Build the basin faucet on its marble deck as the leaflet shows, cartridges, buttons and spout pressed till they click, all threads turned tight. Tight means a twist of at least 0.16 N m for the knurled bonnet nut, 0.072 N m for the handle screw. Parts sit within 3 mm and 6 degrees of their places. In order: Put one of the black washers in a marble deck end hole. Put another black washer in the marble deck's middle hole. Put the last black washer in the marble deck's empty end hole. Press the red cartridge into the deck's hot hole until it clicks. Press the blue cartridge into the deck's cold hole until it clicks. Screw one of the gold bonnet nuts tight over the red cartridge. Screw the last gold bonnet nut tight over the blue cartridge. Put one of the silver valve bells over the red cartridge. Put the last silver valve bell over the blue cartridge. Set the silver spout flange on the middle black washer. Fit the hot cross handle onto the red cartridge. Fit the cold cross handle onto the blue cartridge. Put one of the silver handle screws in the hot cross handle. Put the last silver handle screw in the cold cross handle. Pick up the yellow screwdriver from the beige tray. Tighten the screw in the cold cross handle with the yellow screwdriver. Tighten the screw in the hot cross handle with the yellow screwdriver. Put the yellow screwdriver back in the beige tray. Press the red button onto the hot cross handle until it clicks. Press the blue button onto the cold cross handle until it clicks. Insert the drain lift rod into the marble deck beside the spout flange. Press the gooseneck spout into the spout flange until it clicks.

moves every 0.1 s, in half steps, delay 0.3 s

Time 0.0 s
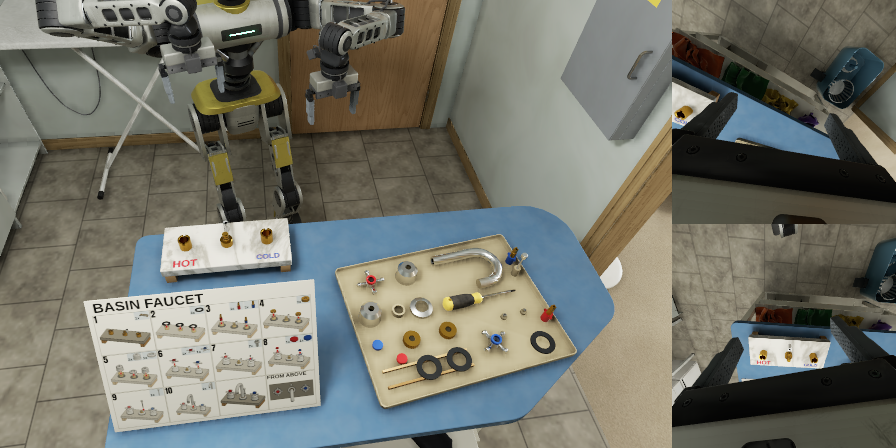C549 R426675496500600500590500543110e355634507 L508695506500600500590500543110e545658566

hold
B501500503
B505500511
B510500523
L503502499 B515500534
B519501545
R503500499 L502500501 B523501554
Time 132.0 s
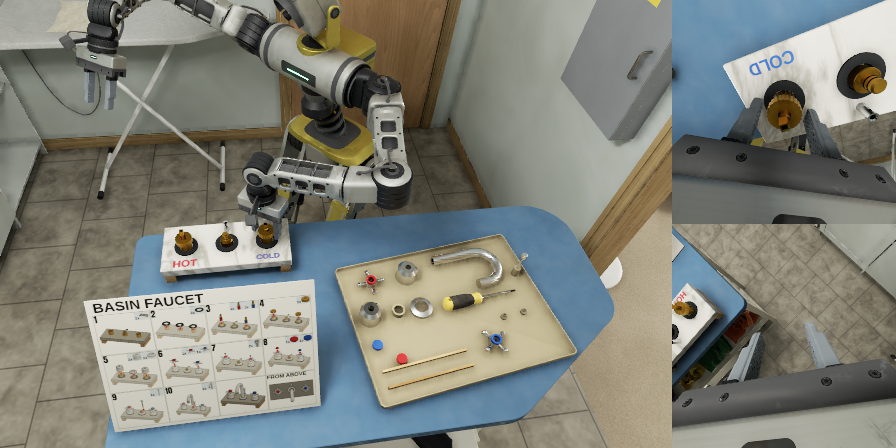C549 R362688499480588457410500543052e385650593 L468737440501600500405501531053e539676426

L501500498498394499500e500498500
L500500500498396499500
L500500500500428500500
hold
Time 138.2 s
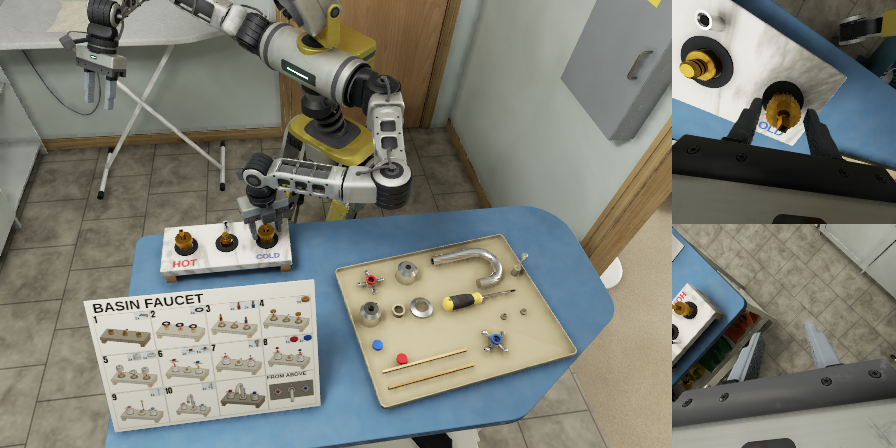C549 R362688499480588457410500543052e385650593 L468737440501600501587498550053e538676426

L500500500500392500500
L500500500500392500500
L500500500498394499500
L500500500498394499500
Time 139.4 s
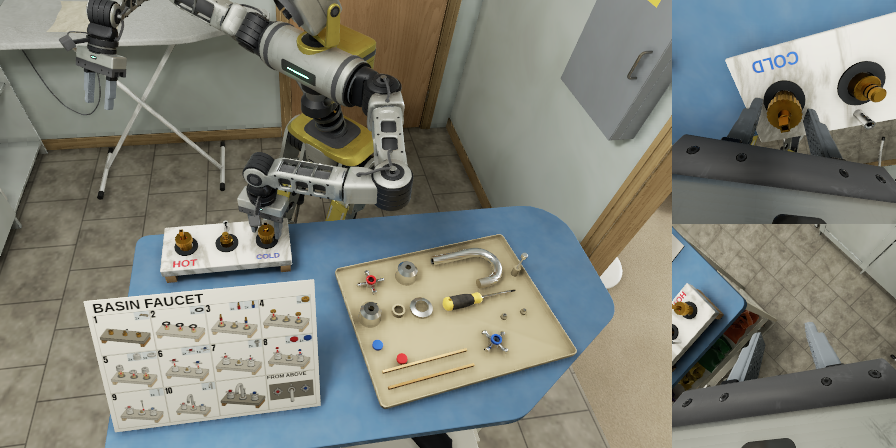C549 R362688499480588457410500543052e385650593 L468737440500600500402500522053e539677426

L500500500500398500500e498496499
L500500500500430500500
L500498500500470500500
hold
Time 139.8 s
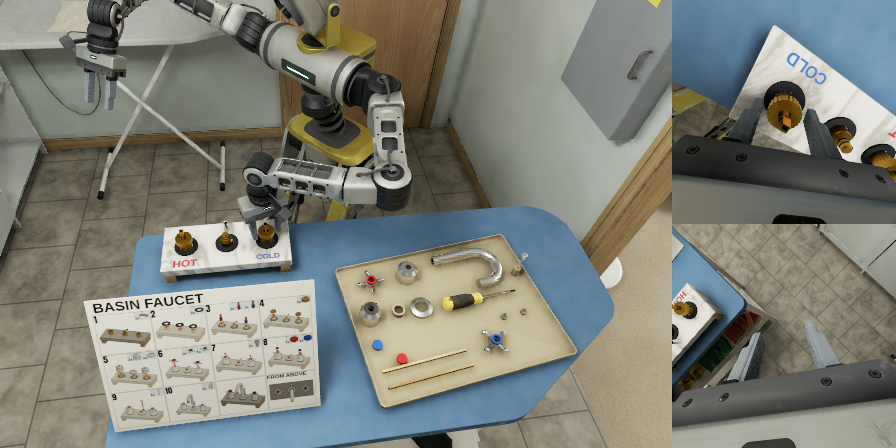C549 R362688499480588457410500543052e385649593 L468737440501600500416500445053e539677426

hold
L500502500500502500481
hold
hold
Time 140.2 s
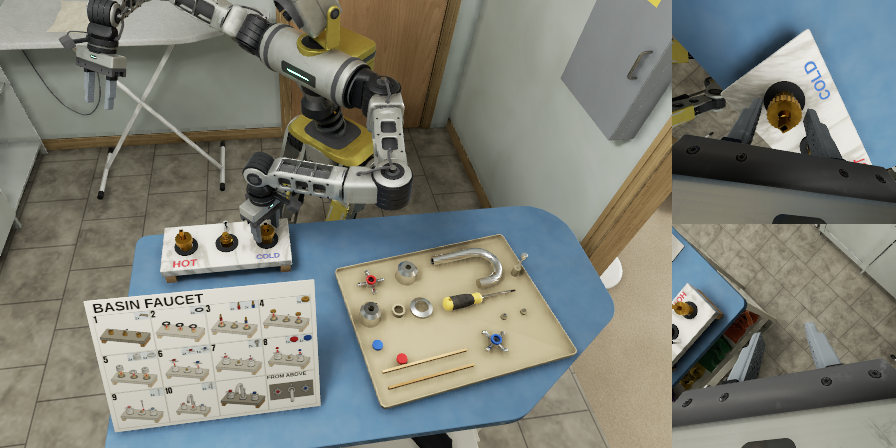C549 R362687499480588457410500543052e385650593 L468737440501600500438500421053e539677426

hold
L500500500501502498500
L500500500501536498500
L500500500500578500490
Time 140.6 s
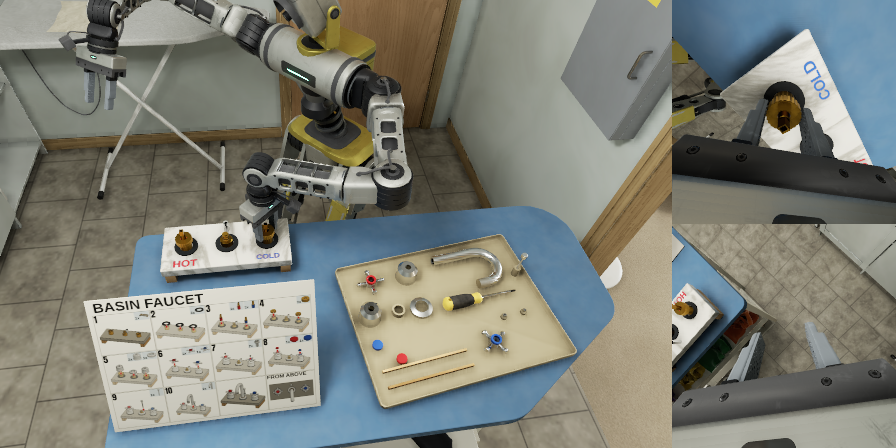C549 R362688499480588457410500543052e385650593 L468737440500600500438500422040e539677426

L500500500500600500500
L502500501502606501500
L502500501502608501500
L502500501502608501500e500492500
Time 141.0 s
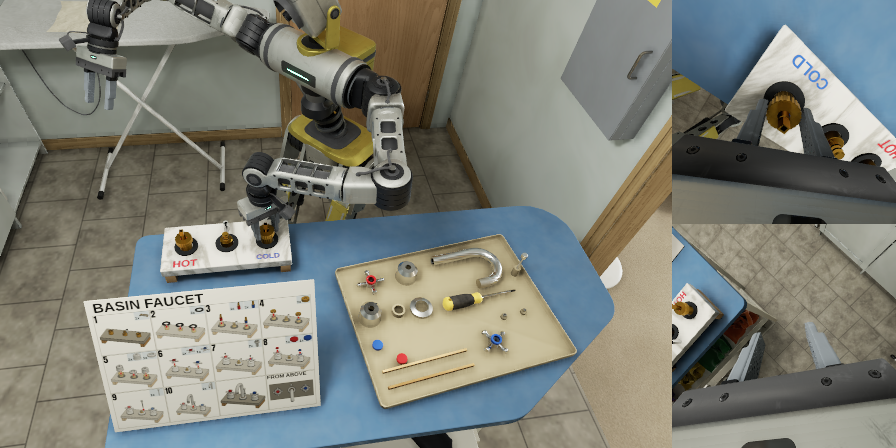C549 R362688499480588457410500543052e385650593 L468737440501600500413501450040e538677426

L502500501502606501500
L502500501502606501500
L502500501502606501500
L502500501502606501500
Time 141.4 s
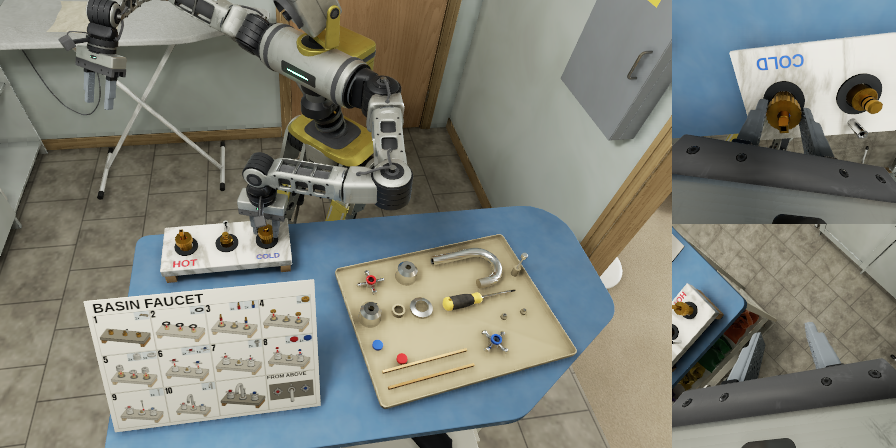C549 R362688499480588457410500543052e385650593 L468737440500600500404500528040e539676426

L502500501502606501500
L502500501502608501500
L502500501503608499500e498492499
L502500501503606499500
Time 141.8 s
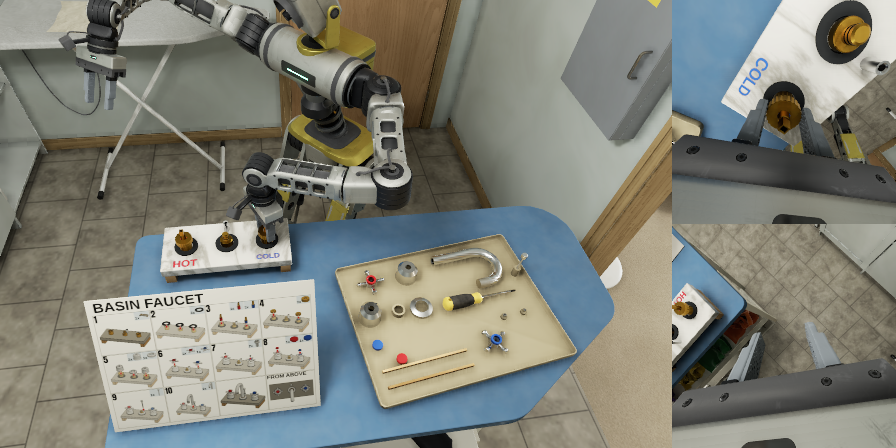C549 R362688499480588457410500543052e385650593 L468737440500600500453500588040e539676426

L502500501504606499500
L502500501504606499500
L502500501503606499500
L503500499503606499500
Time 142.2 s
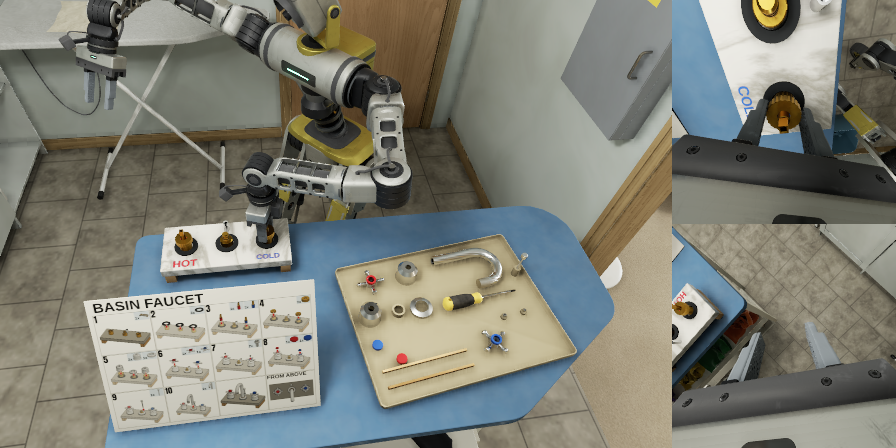C549 R362688499480588457410500543052e385650593 L468737440500600500531500595040e538676426

L503500499503608499500
L503500499503608499500e500496500
L503500499503606499500
L503500499501606498500
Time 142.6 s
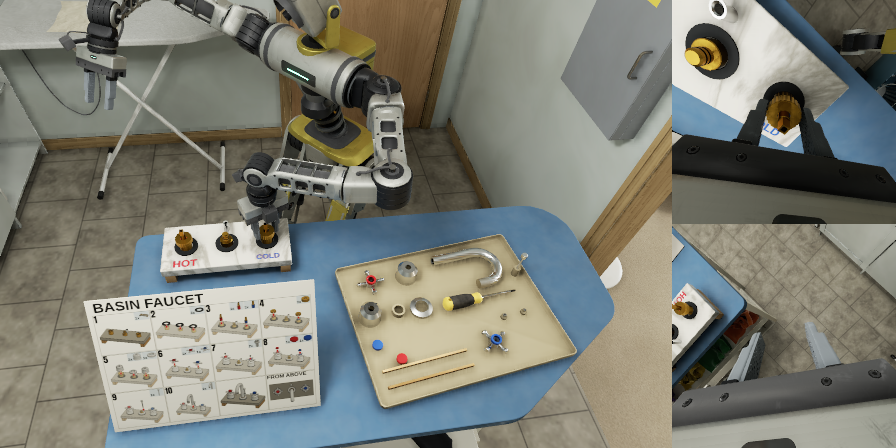C549 R362688499480588457410500543052e385650593 L468737441500600500590500545040e539676426

L503500499501606498500
L503500499501606498500e494494500
L503500499501606498500
L501500498501608498500
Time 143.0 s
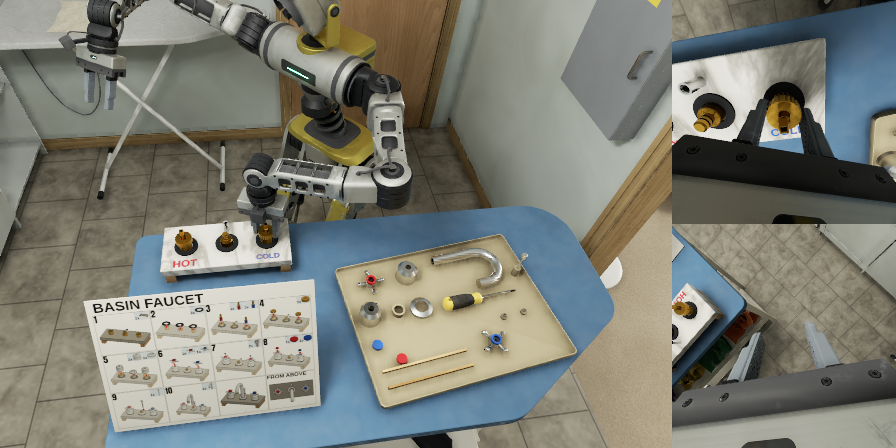C549 R362688499480588457410500543052e385650593 L468737441500600501594500467040e539676426

L501500498500608500500
L501500498500604500500
L500500500500570500500
L500500500500528500500
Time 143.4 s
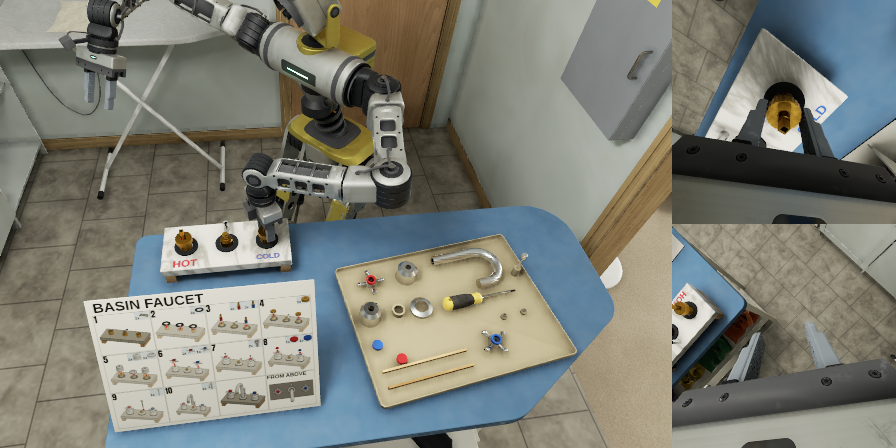C549 R362688499480588457410500543052e385650593 L468737440501600501542500409040e538676426

hold
hold
L500500500500500500513
hold
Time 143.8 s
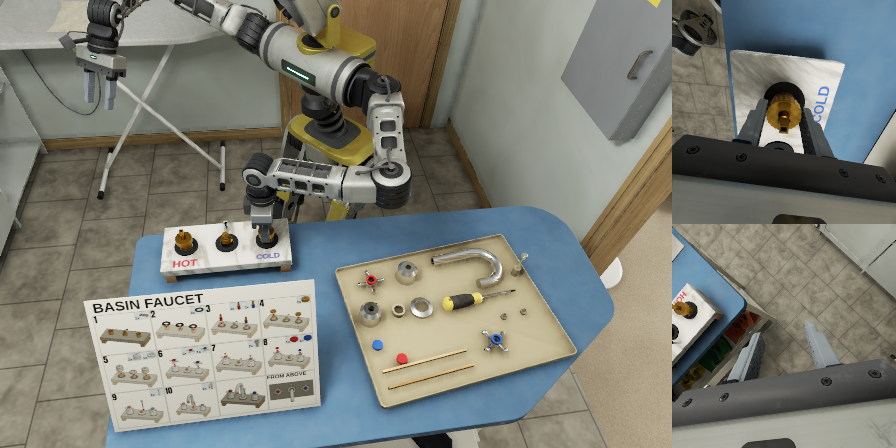C549 R362688499480588457410500543052e385650593 L468738440501600500502500400040e538676426

hold
hold
L500500500500484500500
L500500500500442500500e501492498
L500500500500408500500
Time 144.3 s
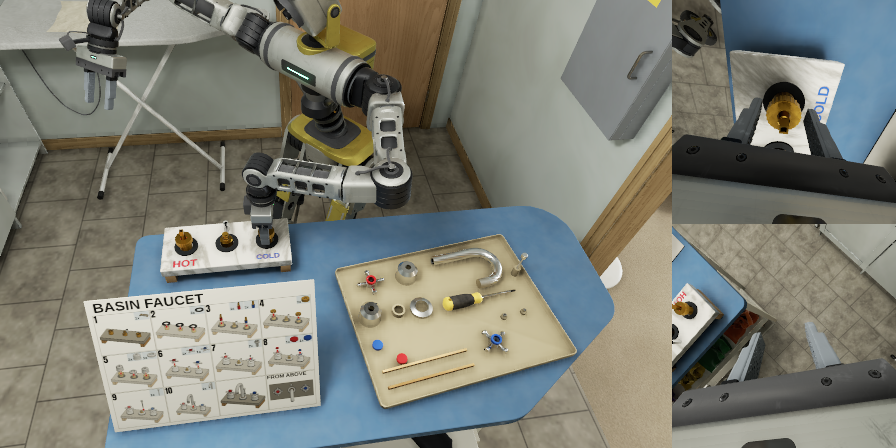C549 R362688499480588457410500543052e385650593 L468738440501600500501500400053e538676426

L500500500498396499500
L502500501498394499500
L500500500500394500500
L500500500500394500500
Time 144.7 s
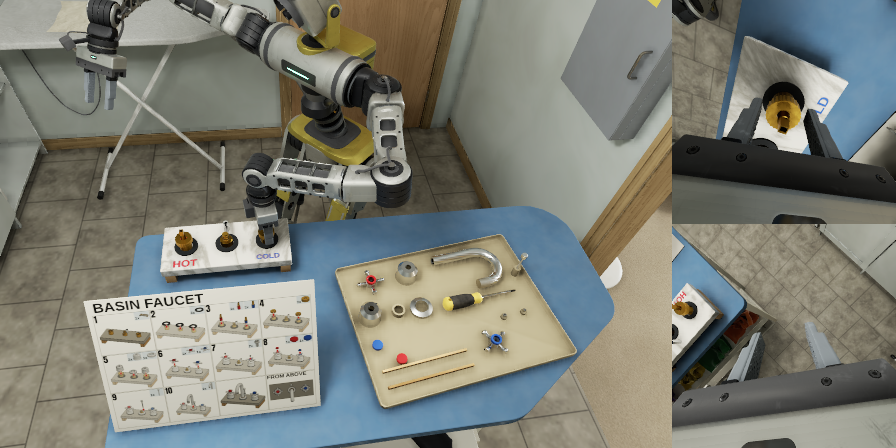C549 R362688499480588457410500543052e385650593 L468737440501600500539500408053e538675426

L500500500500394500500
L500500500498394499500e498494499
L500500500498392499500
L499500502500392500500
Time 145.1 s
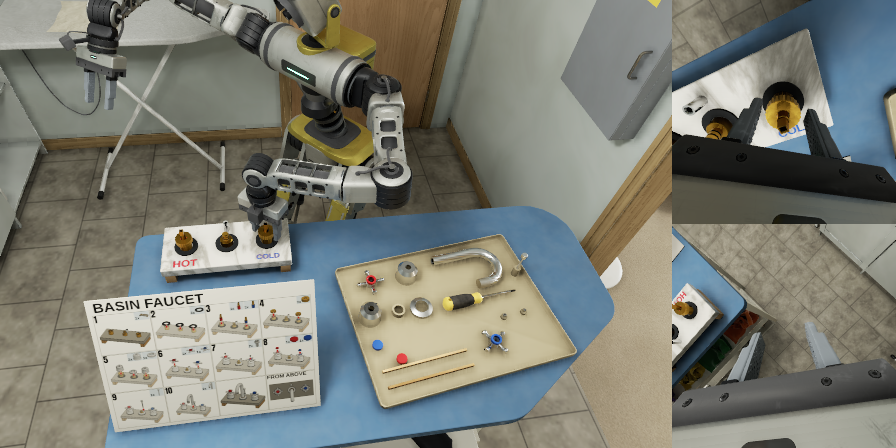C549 R362688499480588457410500543052e385650593 L468738440501600501593499463053e538676426

L500500500500394500500
L500500500498394499500
L500500500498394499500
L500500500500394500500
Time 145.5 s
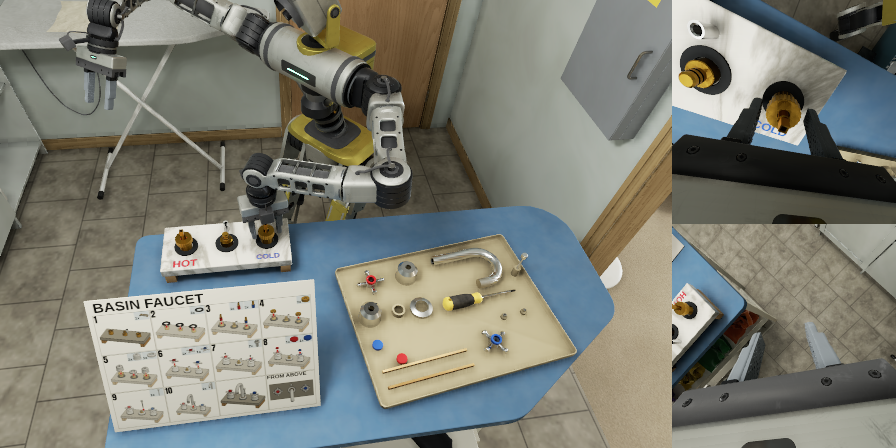C549 R362688499480588457410500543052e385650593 L468738441501600501591499541053e538676426

L500500500500394500500e504496499
L500500500498394499500
L500500500498394499500
L500500500498394499500
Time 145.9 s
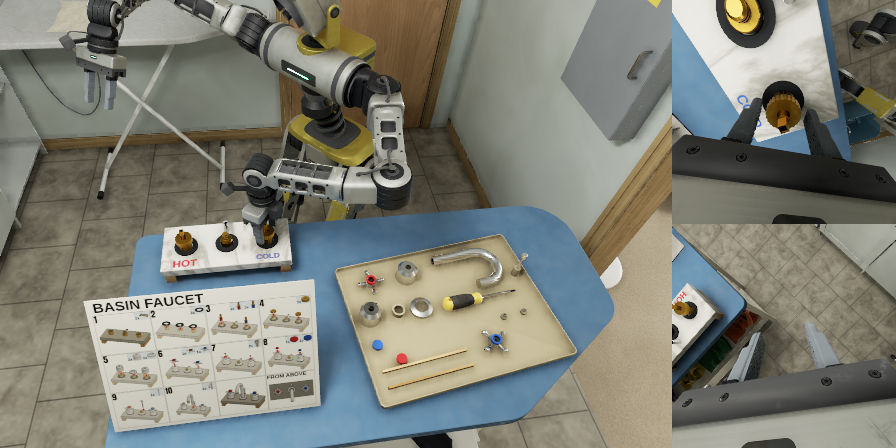C549 R362688499480588457410500543052e385650593 L468737440501600501534499594053e539677426

L500500500498394499500
L500500500498394499500
L500500500500394500500e500498500
L500500500500392500500
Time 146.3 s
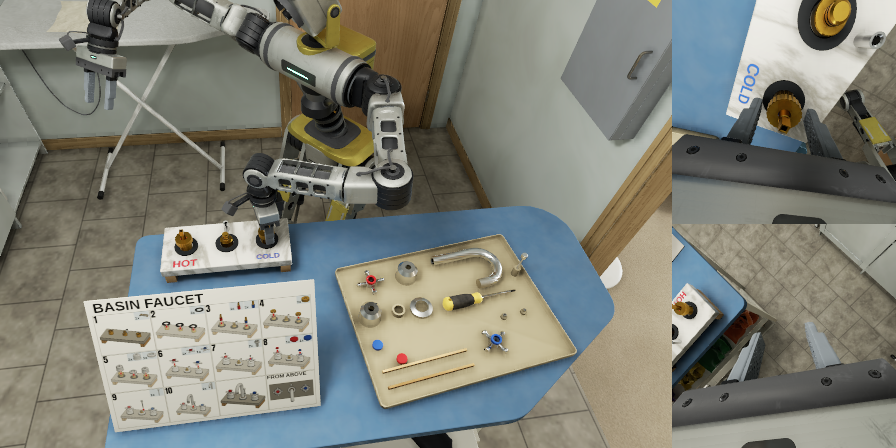C549 R362688499480588457410500543052e385650593 L468737440501600501457500590053e539677426

L501500498498392499500
L500500500498394499500
L500500500498394499500e498496499
L500500500500394500500
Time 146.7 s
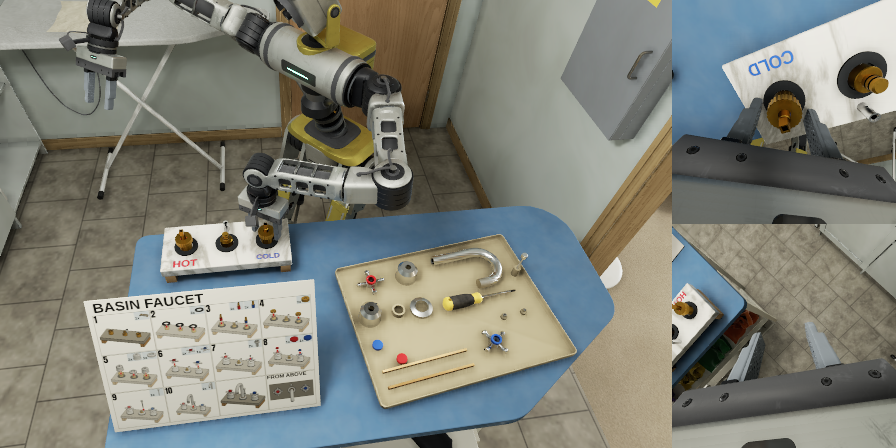C549 R362688499480588457410500543052e385650593 L468737440500600501405500532053e539677426

L500500500500394500500
L500500500500410500500
L500500500498450499500
hold
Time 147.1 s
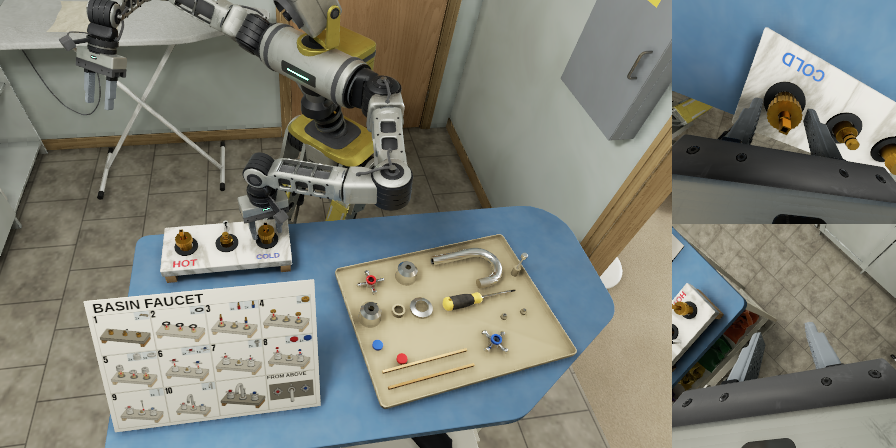C549 R362688499480588457410500543052e385650593 L468738440501600500407501463053e539677426

hold
L500500500502502501481
hold
L500500500500500500500
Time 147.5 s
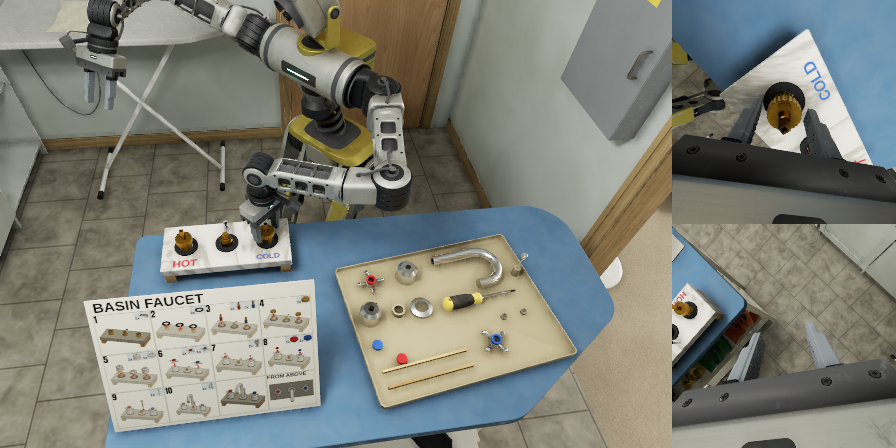C549 R362688499480588457410500543052e385650593 L468737440501600499438500422053e538677426

hold
L500500500501502498500
L500500500500536500491
L500502500500578500500
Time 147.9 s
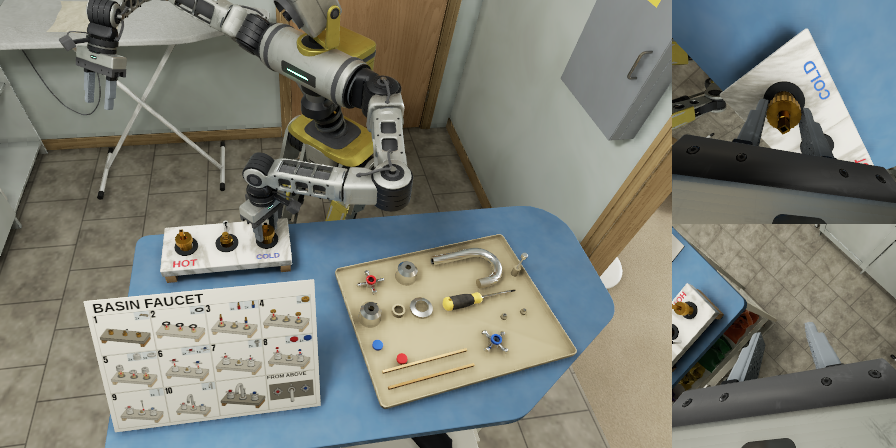C549 R362688499480588457410500543052e385650593 L468737440501600500437500422040e539677426

L500502500502602501500
L500502500502606501500e500492500
L502502501502606501500
L502502501500606500500
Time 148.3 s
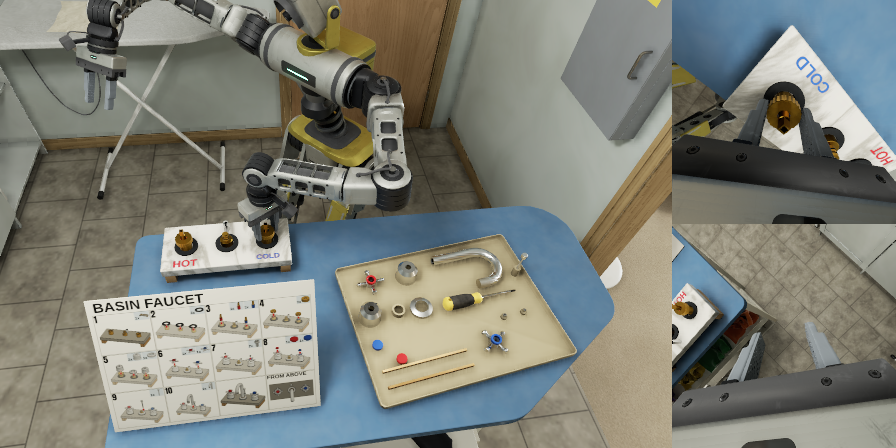C549 R362688499480588457410500543052e385650593 L468737440501600500424500435039e538677426

L502502501500606500500
L502502501500608500500
L502502501502608501500
L502502501502606501500
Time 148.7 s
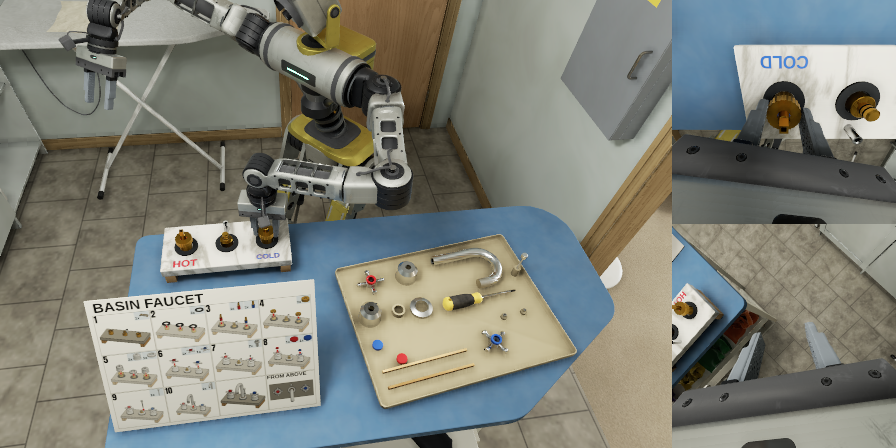C549 R362688499480588457410500543052e385650593 L468737440500600500402500518039e539677426

L502502501502606501500e500494500
L502502501502606501500
L502502501502606501500
L502502501503608499500
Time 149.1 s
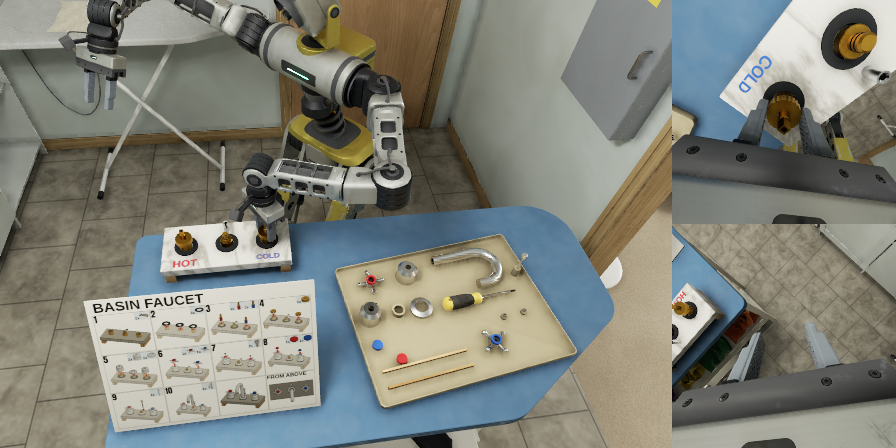C549 R362688499480588457410500543052e385650593 L468738440500600500445500583039e539677426

L502502501503608499500
L502502501503606499500
L502502501504606499500
L503502499504606499500e500496500
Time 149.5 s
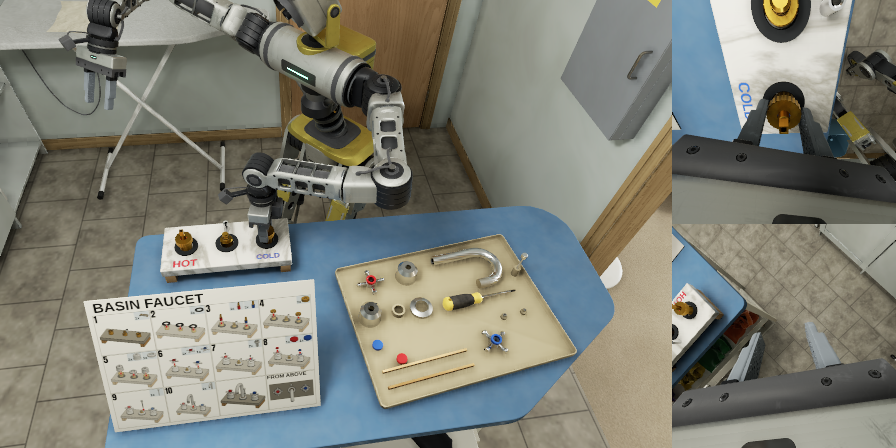C549 R362688499480588457410500543052e385650593 L468738440500600500522500598039e538676426

L503502499503606499500
L503502499503606499500
L503500499503608499500
L503500499501608498500
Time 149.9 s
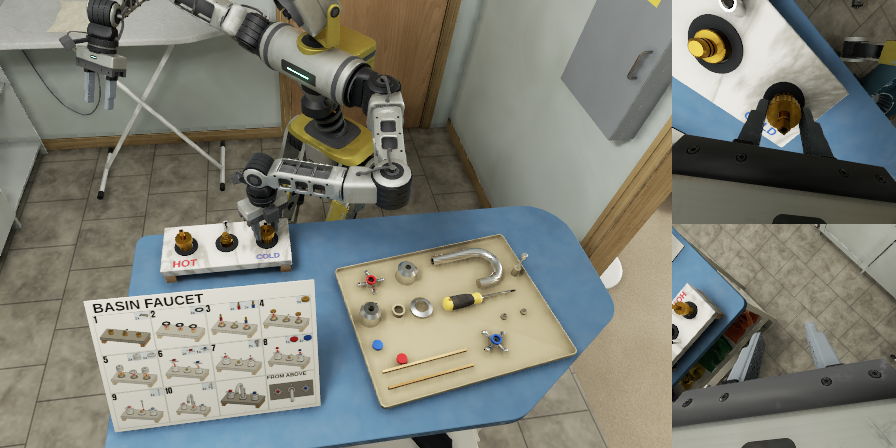C549 R362688499480588457410500543052e385650593 L468738441500600500585500553039e539676426

L503500499501606498500
L503500499501606498500e494494500
L503500499501606498500
L501500498501606498500
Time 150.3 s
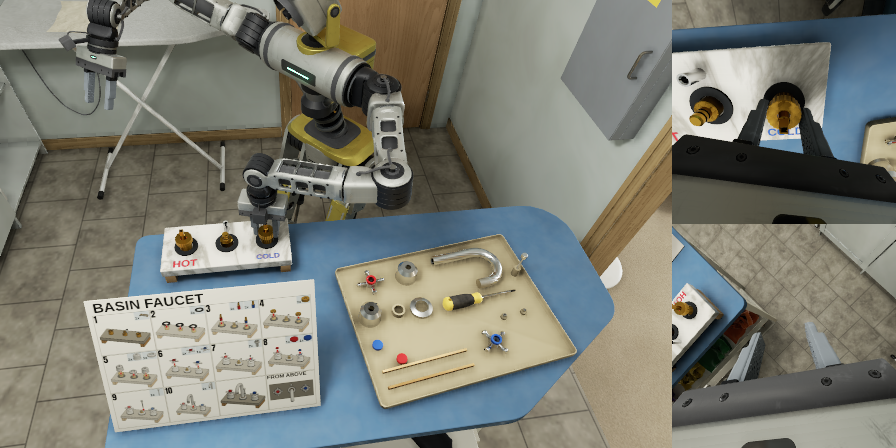C549 R362688499480588457410500543052e385650593 L468738441500600501597500476039e539676426

L501500498501606498500
L501500498500604500500
L500500500500572500500
L500500500500530500500
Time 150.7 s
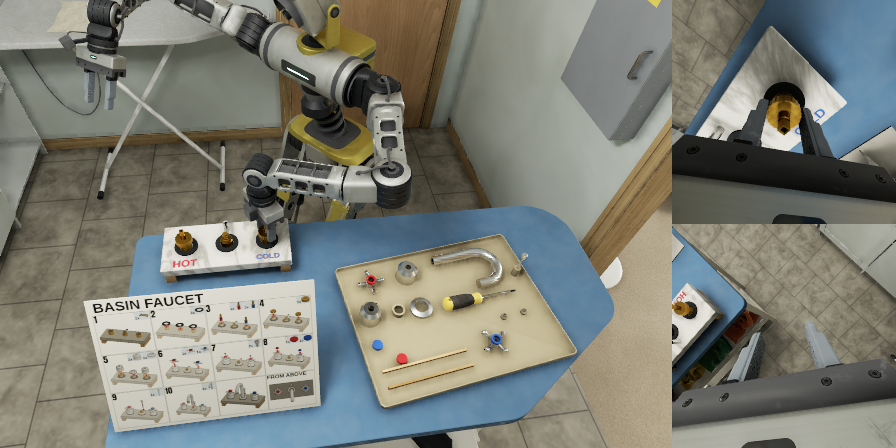C549 R362688499480588457410500543052e385650593 L468738440501600501551500414039e538676426

hold
hold
L500500500500500500514
hold
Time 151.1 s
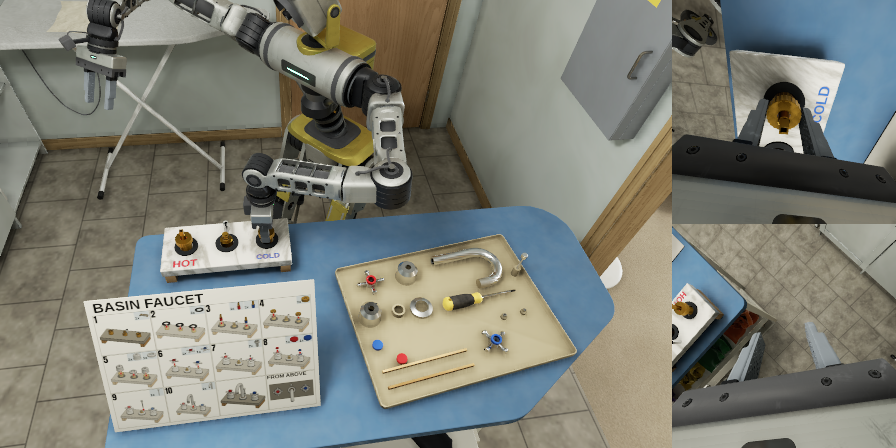C549 R362688499480588457410500543052e385650593 L468738440501600500502500400039e538676426

hold
L500500500
L500500500500496500500
L500500500500464500500e498492499
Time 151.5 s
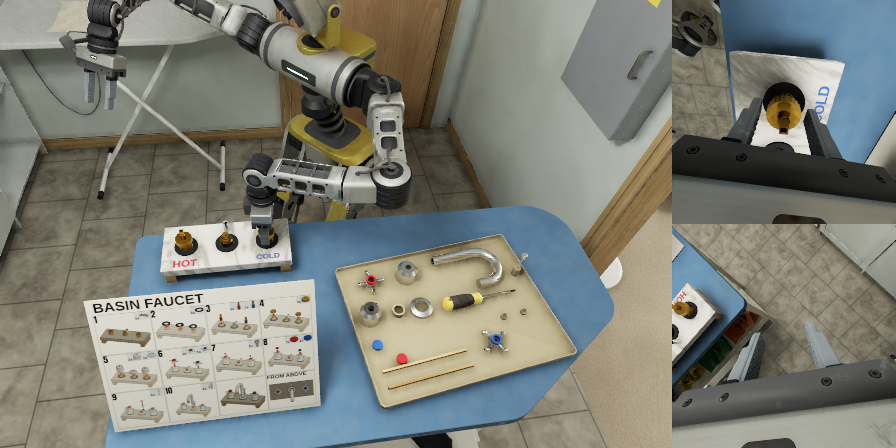C549 R362688499480588457410500543052e385650593 L468738440501600500501500400053e538676426

L500500500498422499500
L500500500498398499500
L500500500500394500500
L500500500500394500500
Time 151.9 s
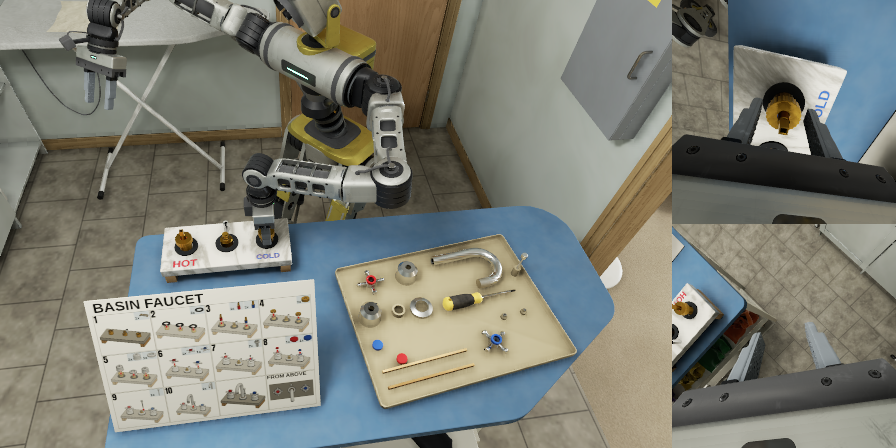C549 R362688499480588457410500543052e385650593 L468738440501600500520500402053e538675426

L500500500500394500500
L500500500498394499500e498494499
L500500500498392499500
L499500502500392500500
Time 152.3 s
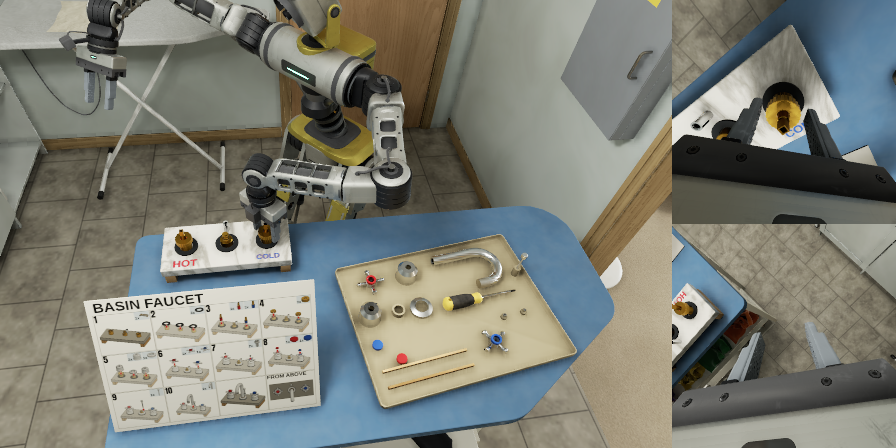C549 R362688499480588457410500543052e385650593 L468738440501600501584499445053e538676426

L500500500500394500500
L500500500498394499500
L500500500498394499500
L500500500500394500500
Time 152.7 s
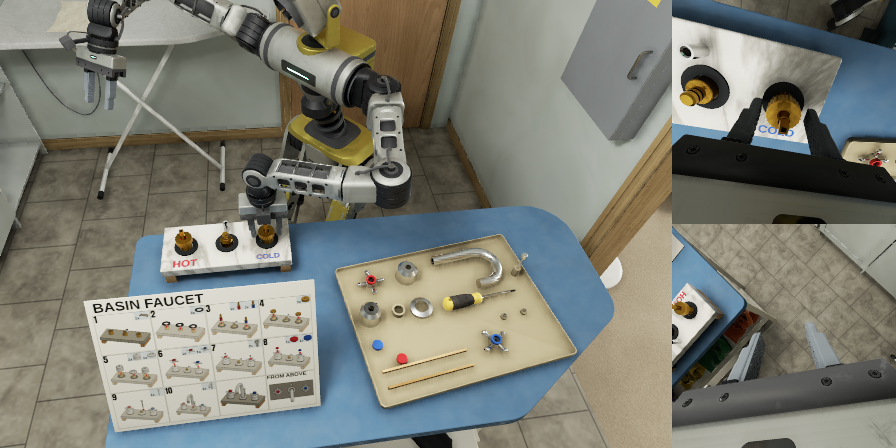C549 R362688499480588457410500543052e385650593 L468738441501600501598499522053e538676426

L500500500500392500500e500496500
L500500500498392499500
L500500500498394499500
L500500500498394499500
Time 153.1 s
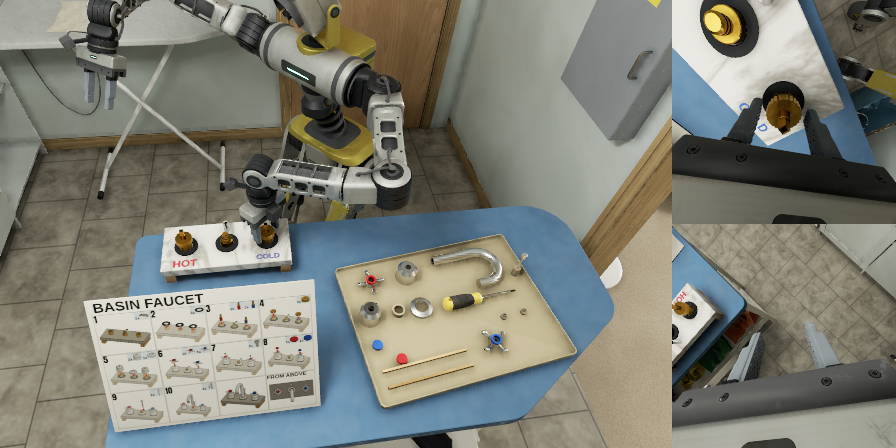C549 R362688499480588457410500543052e385650593 L468738440501600501552498585053e538677426

L500500500498394499500
L500500500498394499500
L500500500500394500500e500496500
L500500500500392500500
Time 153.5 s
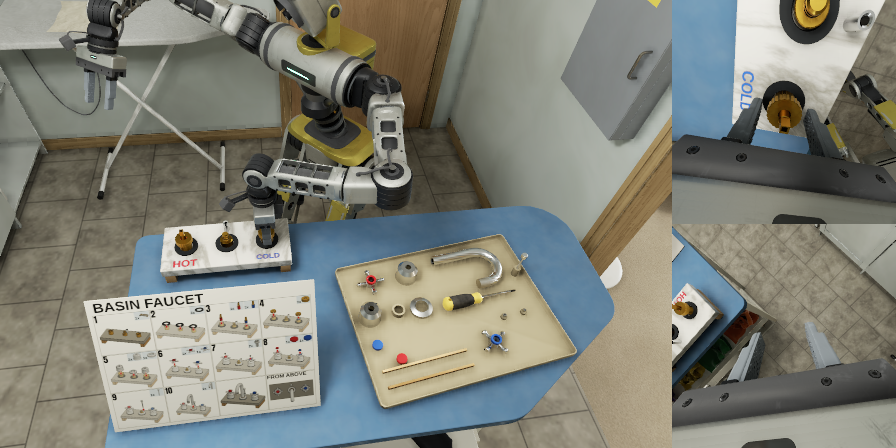C549 R362688499480588457410500543052e385650593 L468738440501600501475500597053e539676426

L501500498498392499500
L500502500498394499500
L500500500498394499500
L500500500498394499500
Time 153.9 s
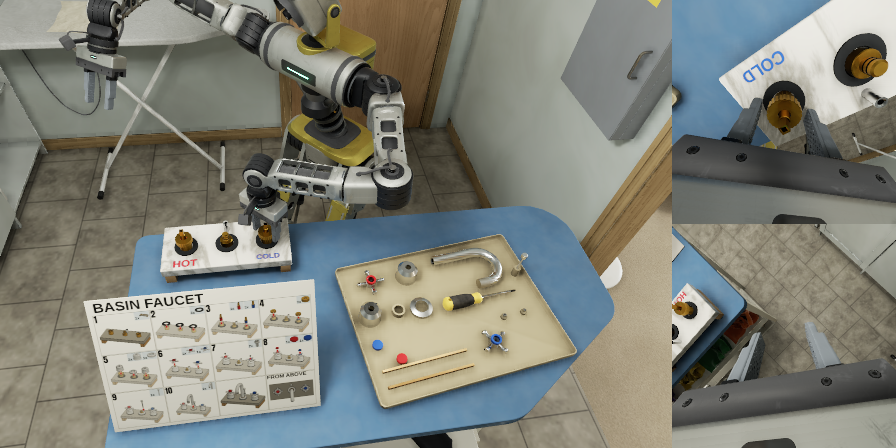C549 R362688499480588457410500543052e385650593 L468738440500600501413500549053e539676426

L500500500498394499500
L500500500500394500500e500498500
L500500500500396500500
L500500500500428500500
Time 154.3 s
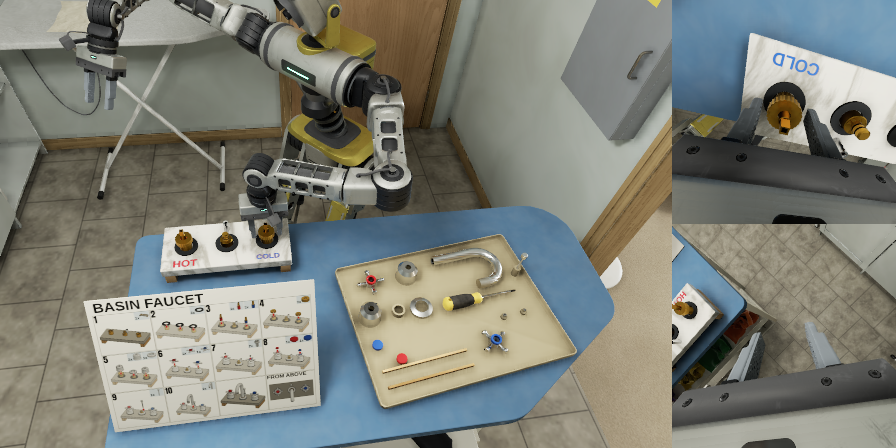C549 R362688499480588457410500543052e385650593 L468738440501600500404501472053e539678426

L500500500500472500500
hold
L500500500500500500500
L500500500500500500473
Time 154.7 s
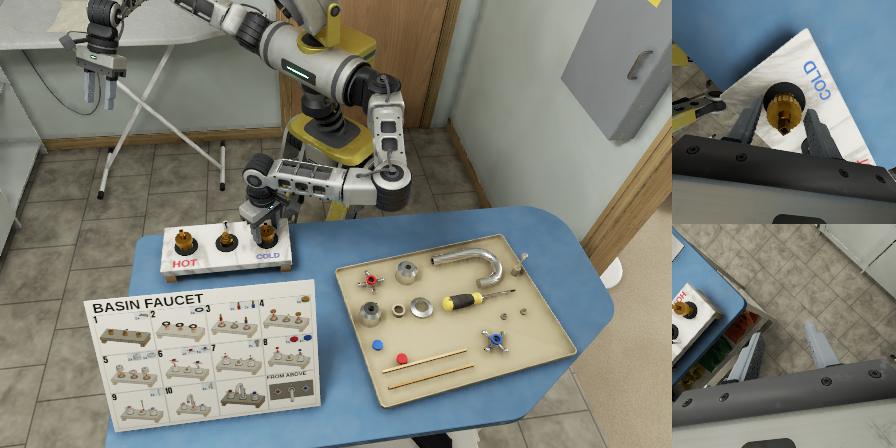C549 R362688499480588457410500543052e385649593 L468738440501600500438501422053e539678426

hold
hold
hold
L500500500500516500500
L500500500500556500500
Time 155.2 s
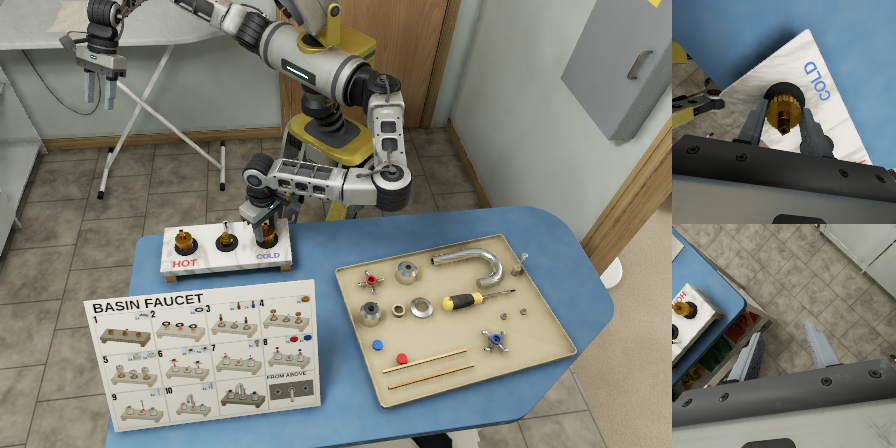C549 R362688499480588457410500543052e385649593 L468738440501600500438501422040e539678426

L500500500500590500500
L500500500500602500500
L500500500502602501500e498490499
L502500501502604501500
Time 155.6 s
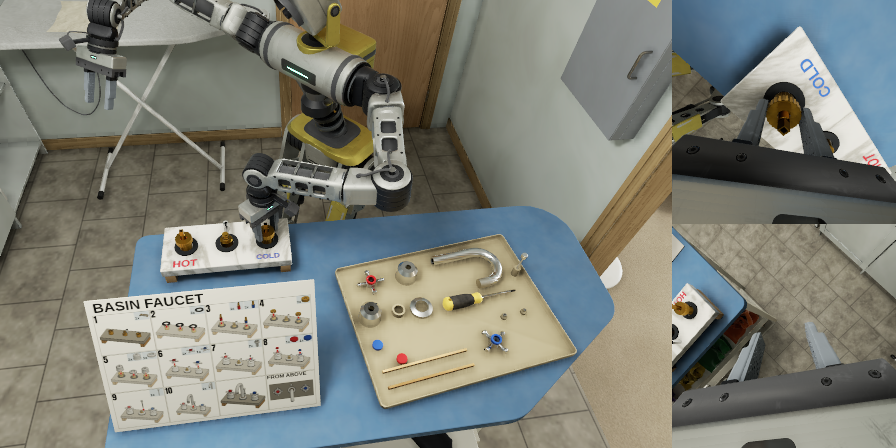C549 R362688499480588457410500543052e385649593 L468738440501600500425501434040e539678426

L502500501500604500500
L502500501502604501500
L502500501502604501500
L502500501502604501500
